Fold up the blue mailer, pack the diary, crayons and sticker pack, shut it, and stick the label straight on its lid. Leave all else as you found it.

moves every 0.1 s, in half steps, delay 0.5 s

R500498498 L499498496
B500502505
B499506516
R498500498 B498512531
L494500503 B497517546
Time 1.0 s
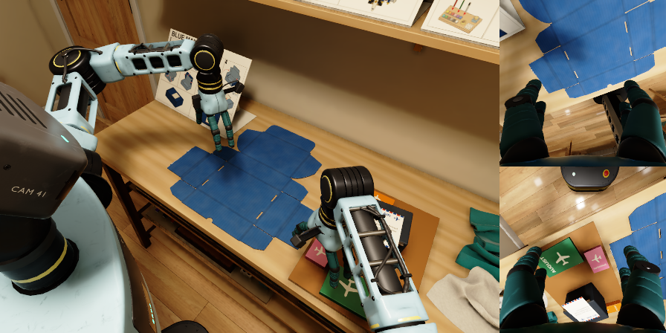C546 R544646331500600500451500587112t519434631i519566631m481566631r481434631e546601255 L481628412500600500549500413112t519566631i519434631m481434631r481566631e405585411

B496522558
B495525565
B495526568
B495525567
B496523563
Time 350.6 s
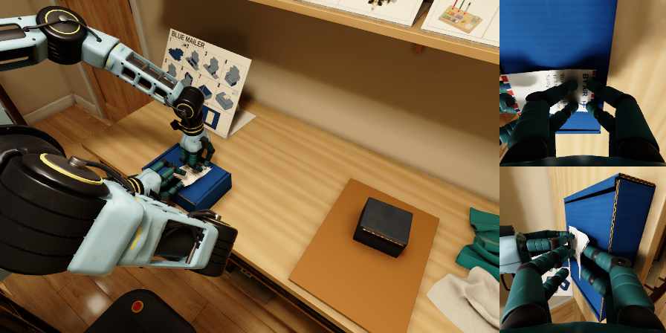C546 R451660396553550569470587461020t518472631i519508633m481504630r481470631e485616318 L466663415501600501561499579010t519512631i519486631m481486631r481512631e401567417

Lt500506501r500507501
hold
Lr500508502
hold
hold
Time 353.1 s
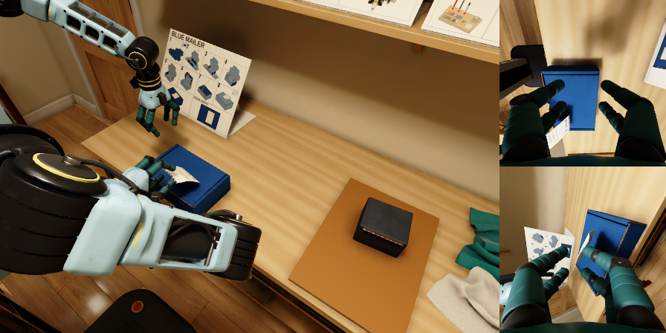C546 R450641380547550573487585450019t518472631i519508632m481504630r481470631e496610314 L438638431501600500562499578050t518533631i519467631m481467631r481533631e371546431

R497500496
hold
hold
hold
R503498516500500498500
R506498535497500494500
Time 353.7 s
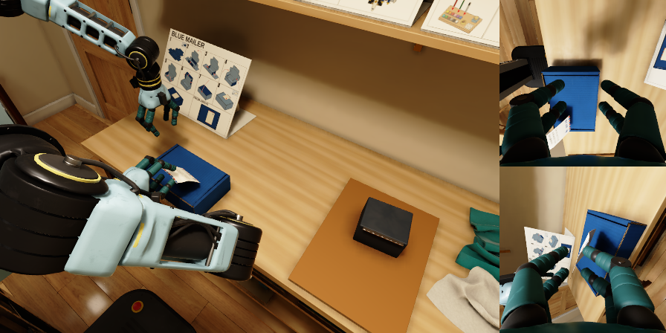C546 R451641380547550573488585450019t518472631i519508632m481504630r481470631e496610314 L438638431500600500562500578050t518533631i519467631m481467631r481533631e371546431

R511500549495500493500
R512500555495500493500
R512502555495498493500
R512504553497498494500
R513516547
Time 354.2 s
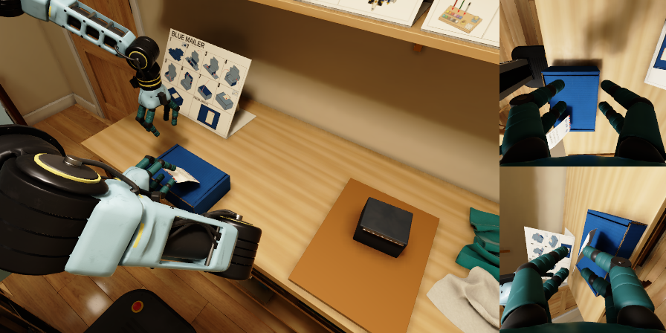C546 R451641381547550573488585449019t518472631i519508632m481504630r481470631e496610314 L438638431500600500562500578050t518533631i519467631m481467631r481533631e371546431

R511528539500500498500
R504540520
R494548501
R488550488
R485548482
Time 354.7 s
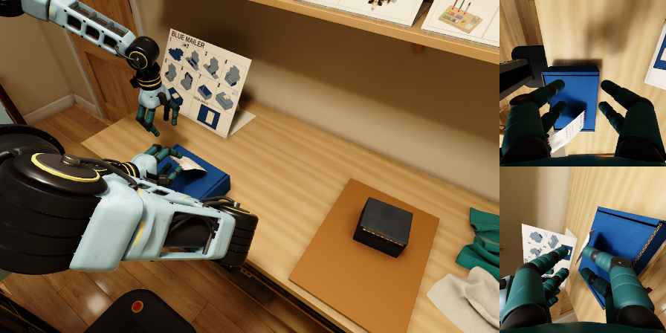C546 R454642393550550571493584446019t518472631i519508632m481504630r481470631e494609320 L438638431500600500562500578050t518533631i519467631m481467631r481533631e371546431

R486544480
R489542482
R489536484
R492530487
R494518491
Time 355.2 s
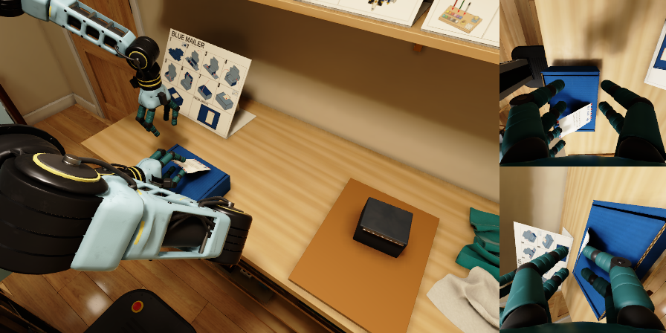C546 R454650396550550571493584446019t518472631i519508632m481504630r481470631e492610321 L438638431500600500562500578050t518533631i519467631m481467631r481533631e371546431

hold
hold
hold
L524510486t500494500i500506500m500506500r500494500
L546522471t500488500i500512500m500512500r500488500
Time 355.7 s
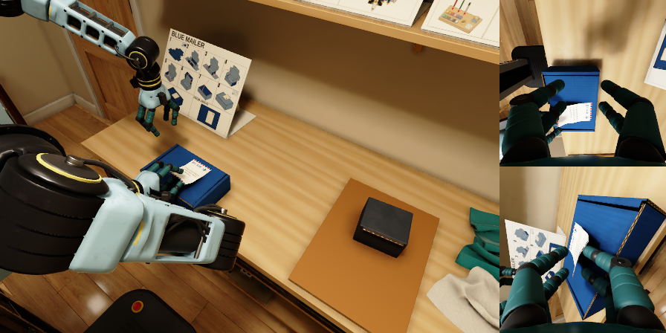C546 R451659393550550571493584446019t518472631i519508632m481504630r481470631e489613319 L438638431500600500562500578050t518533631i519467631m481467631r481533631e371546431

L564532460t500488500i500512500m500512500r500488500
L571536455t500488500i500512500m500512500r500488500
L573536454t500488500i500512500m500512500r500488500
L571536453t500492500
L567542453t500493497i500511496m500511496r500488496
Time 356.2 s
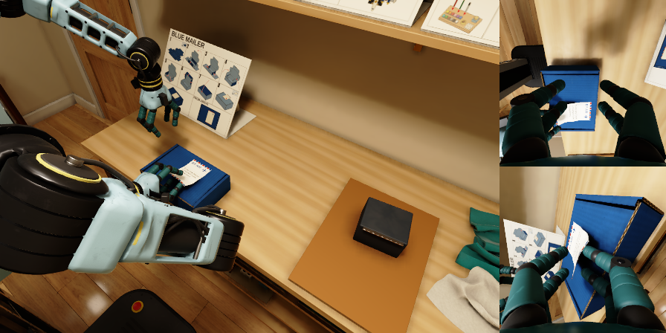C546 R451660393550550571493584446019t518472631i519508632m481504630r481470631e489613319 L440639431500600500562500578044t518530631i519469631m481470631r481531631e372547431

L563548456t500497500i500504500m500504500r500495500
L550560460t500493498i500509496m500510496r500490496
L534568465t500487494i500519490m500519490r500481490
L518564476t500499499i500502499m500503499r500497499
L506550489502502500500t500500501i500502500m500502499r500497499
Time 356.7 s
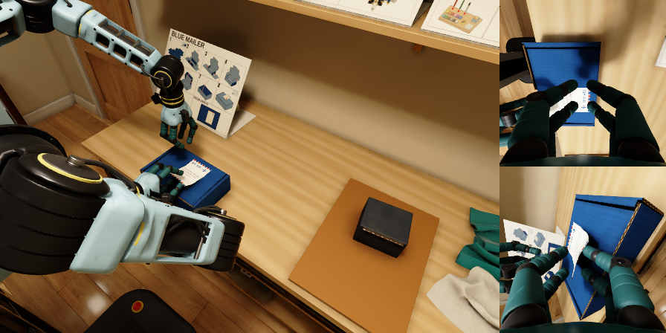C546 R451660393550550571493584446019t518472631i519508632m481504630r481470631e489613319 L455647422500600500562500578010t518512631i519486631m481487631r481514631e387553426

L499538496t500503502i500495503m500496502r500503502
L498528498t500501500i500499501m500499500r500501500
Lt500502501i500497502m500497502r500503502
Lr500503502
L500498498t500501500i500501500m500500501r500500501
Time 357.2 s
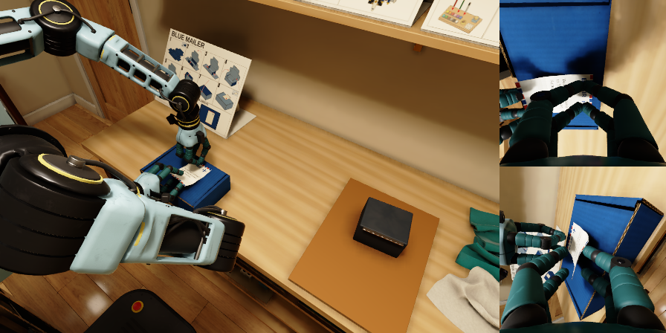C546 R451660393550550571493584446019t518472631i519508632m481504630r481470631e488613319 L464659415500600500562500578000t518507629i519494628m481493629r481506629e398563420

L501490496t500497499i500506498m500505498r500495498
L514488487t500496498i500507497m500506497r500493497
L525490479t500502501i500497501m500498501r500503501
L523504480i500496502
L512516486
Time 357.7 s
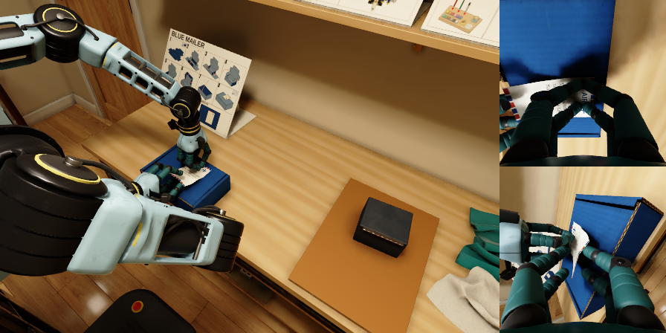C546 R451660393550550571493584446020t518472631i519508632m481504630r481470631e489613319 L464663415500600501563500578000t519508630i519492630m481492630r481507630e400566419

L503516493i500498501r500502501
hold
Lr500502501
Lt500501501i500498501m500498501
Lr500503501
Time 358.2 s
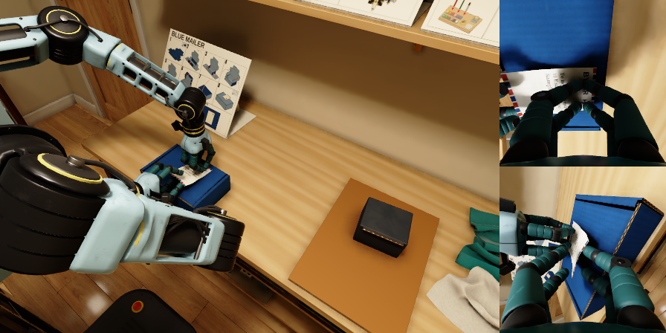C546 R451660393550550571493584446019t518472631i519508632m481504630r481470631e489613319 L467662412499600500563500578002t519509630i519491630m481491630r481508630e402567417

hold
Li500497501
Lr500504502
R500500500492500503500 Lm500497501
R502498502480500512500 Li500497501
